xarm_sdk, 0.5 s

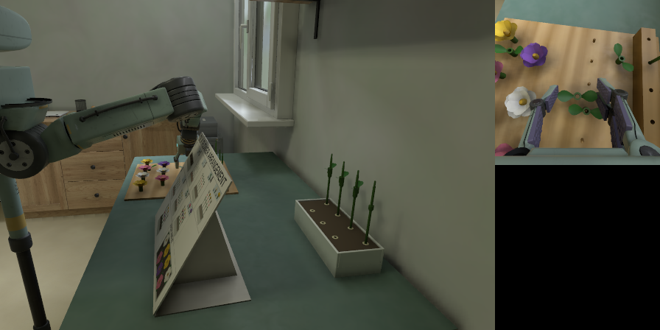R 586 517 54, -7 54 -84, 99 14 0, 65. Base. Camera 565 -778 465, 20 93 -31, 98 -21 2
arm.set_servo_cartesian([586.1, 516.9, 54.2, 179.7, -33.1, 98.2])
arm.set_gripper_position(461)
base.move(0.0, 0.0, 0.0)

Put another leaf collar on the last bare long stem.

arm.set_servo_cartesian([602.0, 477.7, 107.0, 179.8, -32.9, 86.6])
arm.set_gripper_position(435)
base.move(-0.1, -0.1, 0.0)
